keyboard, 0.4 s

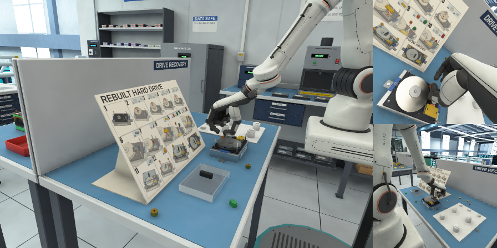R 159 321 866, -3 100 1, -87 -3 50, 2, tips 24 50 155, 25 84 157, 9 62 105, -14 56 92, -31 57 83. Base. Camera 369, 1 31 95, 100 -4 0

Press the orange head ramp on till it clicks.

> a3 r1 w1 i1 x1 little 1 -1 1
